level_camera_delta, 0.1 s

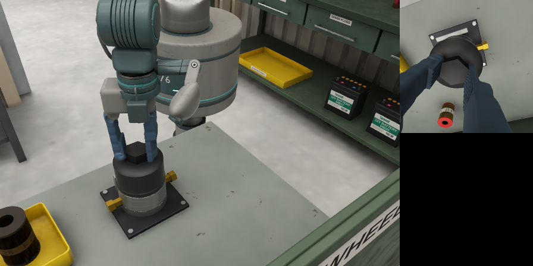R -94 427 478, 1 100 -1, 100 -1 3, 38. Base. Camera 567, 1 62 78, 100 -1 0

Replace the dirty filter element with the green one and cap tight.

R498501492502552501463 B500500500
